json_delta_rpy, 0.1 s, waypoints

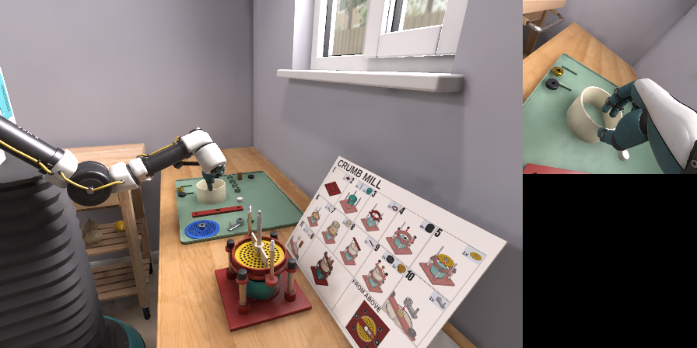R 593 -49 90, 12 32 -94, 33 88 34, 24, tips 15 27 125, 24 66 126, 6 66 126, -10 41 66, -22 39 60. Base. Camera 304 -959 490, 45 82 -36, 88 -48 1

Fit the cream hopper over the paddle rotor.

{"arm": {"position": {"x": -0.1, "y": -0.5, "z": -32.1}, "rotation": {"roll": -0.1, "pitch": -0.1, "yaw": -0.5}, "thumb": {"thumb_x": 0.1, "thumb_y": 0.1, "thumb_z": -0.9}, "index": {"index_x": 0.0, "index_y": -0.1, "index_z": 0.0}, "middle": {"middle_x": 0.0, "middle_y": 0.7, "middle_z": -0.5}, "ring": {"ring_x": 0.0, "ring_y": 0.0, "ring_z": 0.2}, "little": {"little_x": 0.6, "little_y": 0.2, "little_z": -0.7}}, "base": {"forward": 0.1, "left": -0.1, "turn_left": 0.0}}
